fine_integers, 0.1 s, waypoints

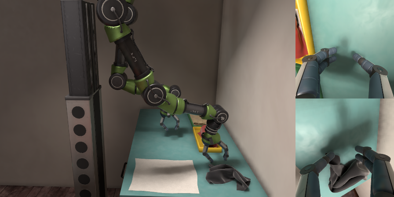R 565 -97 843, 36 -4 -93, 93 -11 36, 50, tips 0 -34 146, 12 33 147, -12 34 147. L 344 221 865, 24 0 -97, -97 0 -24, 39, tips 0 29 145, 12 -27 147, -12 -28 147. Base. Camera 275 -1239 1491, -5 96 -28, 100 5 -1
56500,-9706,84275,21325,18869,3554,5031,0,-3392,14579,1152,3314,14655,-1151,3382,14678,34400,22146,86452,-20908,20952,-2562,3890,0,2854,14516,1152,-2740,14652,-1152,-2752,14677,0,0,0

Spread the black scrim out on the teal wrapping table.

56220,-9947,84084,22456,18190,2934,2214,0,-1849,14575,1152,1783,14658,-1152,1851,14683,34428,22147,86432,-20906,20952,-2559,3929,0,2925,14542,1151,-2765,14629,-1152,-2746,14683,0,44,0
